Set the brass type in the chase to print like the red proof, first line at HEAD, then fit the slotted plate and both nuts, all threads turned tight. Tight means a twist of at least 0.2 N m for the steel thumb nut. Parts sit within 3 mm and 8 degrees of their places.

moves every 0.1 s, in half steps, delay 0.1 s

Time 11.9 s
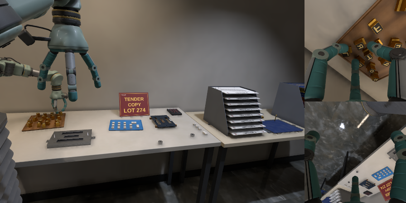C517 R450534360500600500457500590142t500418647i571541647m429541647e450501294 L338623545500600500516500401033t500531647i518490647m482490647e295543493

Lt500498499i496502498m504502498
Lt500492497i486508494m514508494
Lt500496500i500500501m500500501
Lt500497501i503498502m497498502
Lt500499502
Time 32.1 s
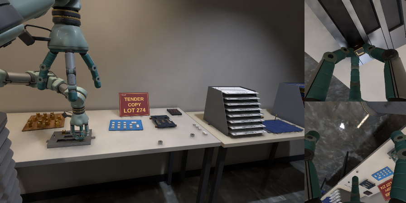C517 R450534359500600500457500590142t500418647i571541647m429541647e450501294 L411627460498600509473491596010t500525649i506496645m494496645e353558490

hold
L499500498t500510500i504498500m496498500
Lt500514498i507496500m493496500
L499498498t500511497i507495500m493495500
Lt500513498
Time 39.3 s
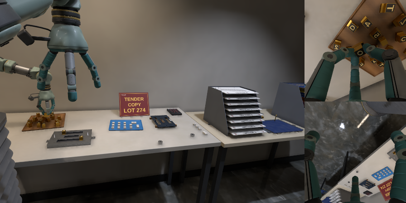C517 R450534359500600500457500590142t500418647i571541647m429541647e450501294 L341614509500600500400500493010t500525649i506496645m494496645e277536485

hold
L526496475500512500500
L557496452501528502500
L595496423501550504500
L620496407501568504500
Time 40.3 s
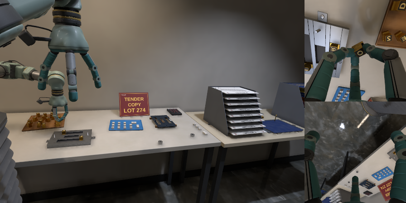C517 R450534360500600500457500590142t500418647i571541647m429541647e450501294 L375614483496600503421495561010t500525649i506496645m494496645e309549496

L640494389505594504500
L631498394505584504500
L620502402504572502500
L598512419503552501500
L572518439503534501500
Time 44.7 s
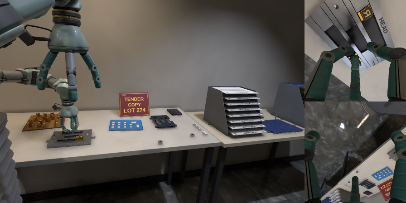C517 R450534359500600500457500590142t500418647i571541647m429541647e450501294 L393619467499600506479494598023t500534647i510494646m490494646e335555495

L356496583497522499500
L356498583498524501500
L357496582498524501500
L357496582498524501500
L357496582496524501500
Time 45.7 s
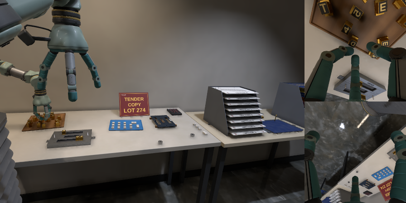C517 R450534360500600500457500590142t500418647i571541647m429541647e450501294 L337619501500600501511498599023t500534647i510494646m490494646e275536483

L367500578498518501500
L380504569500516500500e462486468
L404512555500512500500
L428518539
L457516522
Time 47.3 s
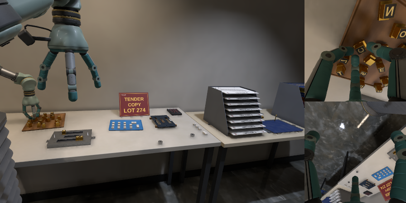C517 R450534360500600500457500590142t500418647i571541647m429541647e450501294 L309628518500600500520500598023t500534647i510494646m490494646e265533476

hold
hold
hold
Lt500485500i492505496m508505496
hold
hold
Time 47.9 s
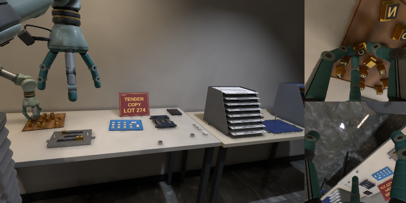C517 R450534360500600500457500590142t500418647i571541647m429541647e450501294 L309629518500600500520500598018t500531647i509495646m491495646e265533476

Lt500484497i492505496m508505496
L499498496t500479494i488509493m512508493
Lt500477493i488510492m512510492
Lt500474489i487513490m512513490
Lt500473486i488515489m512516489
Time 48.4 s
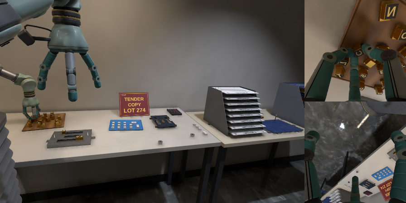C517 R450534359500600500457500590142t500418647i571541647m429541647e450501294 L309629518500600500520500598011t500523649i506493646m494493646e265533476

Lt500474486i489518489m511518489
hold
hold
L498482497
L499460498
L499424498
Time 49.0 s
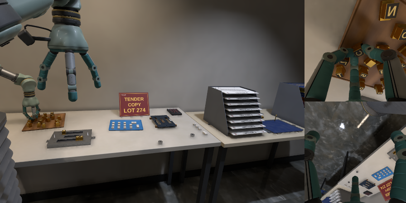C517 R450534360500600500457500590142t500418647i571541647m429541647e450501294 L309627518500600500520500598011t500523649i506494646m494494646e265533476

L501400497e482476481
L499414496
L499446496
hold
hold
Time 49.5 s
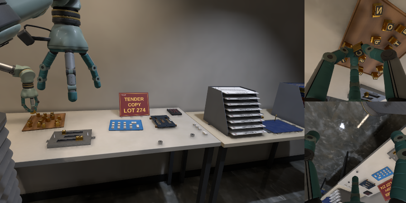C517 R450534359500600500457500590142t500418647i571541647m429541647e450501294 L309614518500600500520500598011t500523649i506494646m494494646e262529472

hold
hold
L527496482500496500500
L557496466503494501500
L597496444503488501500
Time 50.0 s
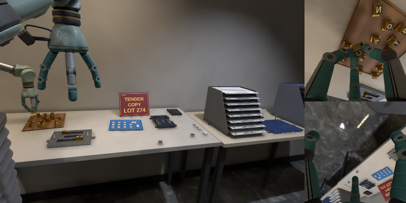C517 R450534360500600500457500590142t500418647i571541647m429541647e450501294 L313614516500600500518500598011t500523649i506494646m494494646e262529473

L623496432504484499500
L640496422504480499500
L647498417504478499500
L648498415504478499500
L648498415504476499500
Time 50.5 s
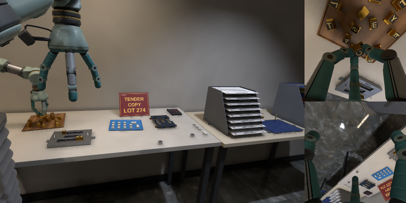C517 R450534360500600500457500590142t500418647i571541647m429541647e450501294 L336614504499600503507497600011t500523649i506494646m494494646e271533480

L649496416506474498500
L649496416506474498500
L649496416506474498500e652562554
L649496416504476499500e667558544
L649496416504476499500e677548533
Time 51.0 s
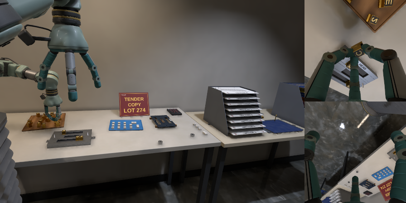C517 R450534360500600500457500590142t500418647i571541647m429541647e450501294 L369614486499600507489493599011t500523649i506494646m494494646e301546494

L647496417504478499500e684542518
L638498421504480499500e676538504
L623502429503484501500
L599510440503488501500
L573516455502492499500
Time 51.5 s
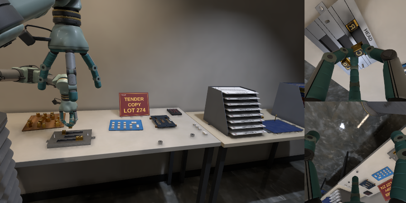C517 R450534359500600500457500590142t500418647i571541647m429541647e450501294 L396615471497600509476491597011t500523649i506494646m494494646e333554496

L544516473
hold
L506502494
hold
hold
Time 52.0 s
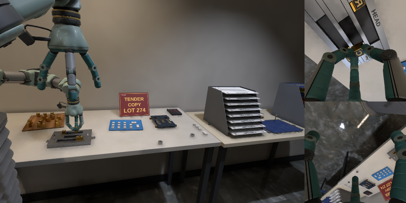C517 R450534359500600500457500590142t500418647i571541647m429541647e450501294 L402617468497600509474490596011t500523649i506494646m494494646e340556494

hold
L500518500500498500500
L498536501
L498546501
L498538501
L499528498
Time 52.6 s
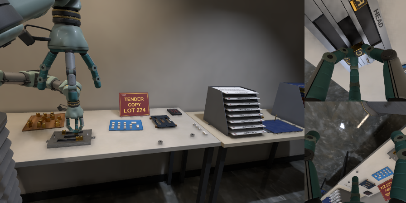C517 R450534359500600500457500590142t500418647i571541647m429541647e450501294 L402623468497600509473491596011t500523649i506494646m494494646e340559494

L499518498
L501514497
L501510497
hold
hold
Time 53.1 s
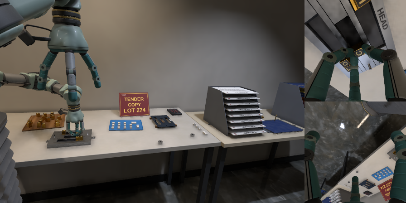C517 R450534359500600500457500590142t500418647i571541647m429541647e450501294 L402627469497600509473490596011t500523649i506494646m494494645e340561493

hold
Lt500514499i506497500m494497500
Lt500511497i508495500m492495500
Lt500509496i507495500m493495500
L499498498t500512498m495495501
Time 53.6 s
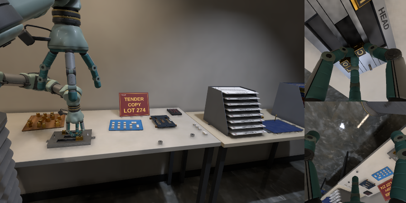C517 R450534359500600500457500590142t500418647i571541647m429541647e450501294 L402627468497600509473490596020t500531647i509494645m491494645e340561493

Lt500506501i499501500
Lt500503503i497502501m501498503
Lt500498502m505501501
Lt500498501m509503500
L499498498498500501500m510503499
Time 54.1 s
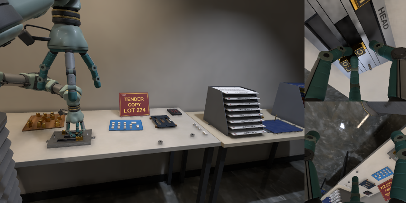C517 R450534359500600500457500590142t500418647i571541647m429541647e450501294 L402627469498600509473491596029t500539648i511492646m489491647e340561493

L499498498m508503498
Lt500499500m500501499
Lt500498499i499501500m495500500
Lt500497499m494500501
Lm494500501
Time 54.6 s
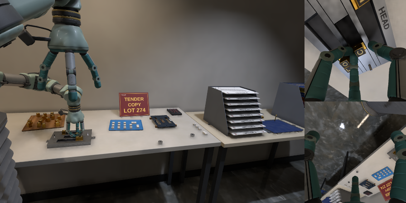C517 R450534359500600500457500590142t500418647i571541647m429541647e450501294 L402627468497600508473491596022t500537648i511493646m495494645e340561493

L499488498i500501500m497500501
L499470498
L484456508500498500500
L460448530500496500500
L427456557499490498500t500499500
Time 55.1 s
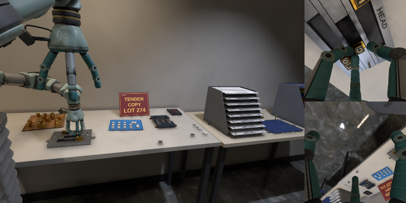C517 R450534359500600500457500590142t500418647i571541647m429541647e450501294 L401623469497600508473491596023t500535647i510494646m490494647e338559494

L398470581499486498500
L376484598497480499500
L365494608496478498500
L362496610496474498500
L363496612496474498500
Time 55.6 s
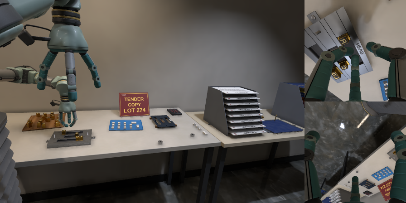C517 R450534359500600500457500590142t500418647i571541647m429541647e450501294 L383619484497600507464493593022t500534647i510494646m490494647e316553496

L365496611497472499500
L365496611496472498500
L364496609498472497500
L362496610498472497500
L362496610499472498500
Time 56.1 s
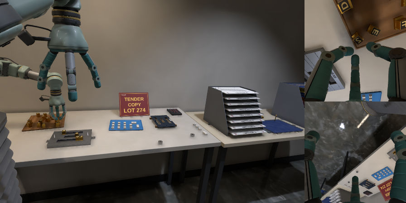C517 R450534360500600500457500590142t500418647i571541647m429541647e450501294 L354619509498600503445497584022t500534647i510494646m490494647e287540490

L362494610499474498500e447474475
L367496607499476498500
L376500598498480497500
L393508584499484498500
L416516564
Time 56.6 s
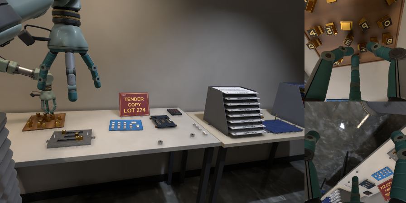C517 R450534360500600500457500590142t500418647i571541647m429541647e450501294 L327619531500600500432500573022t500534647i510494646m490494647e278536485

L443518544500494500500
L469512521
L487504509
hold
hold
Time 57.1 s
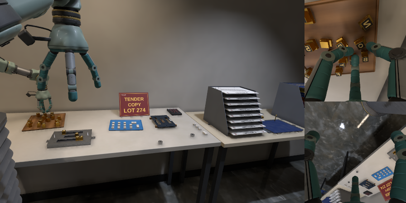C517 R450534360500600500457500590142t500418647i571541647m429541647e450501294 L318622538500600500429500571022t500534647i510494646m490494647e279536486

hold
L499508496502502499500
L499520496502504499500
L499528496
L499530496
